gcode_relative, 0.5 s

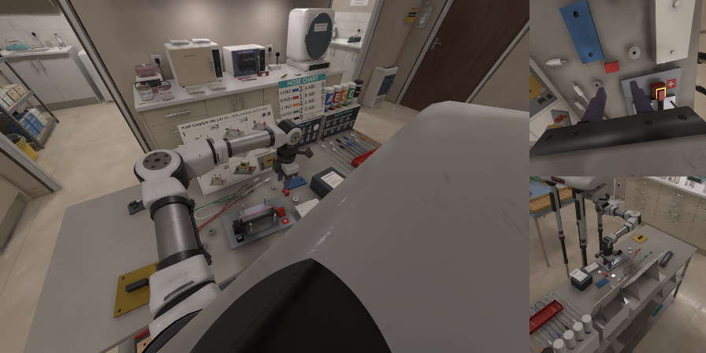R 538 -445 90, 0 0 -100, -94 34 0, 43. Base. Camera 230 -56 596, 53 -49 -69, -68 -73 0

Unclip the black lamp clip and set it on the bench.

G91 G1 X-2.6 Y102.5 Z27.9
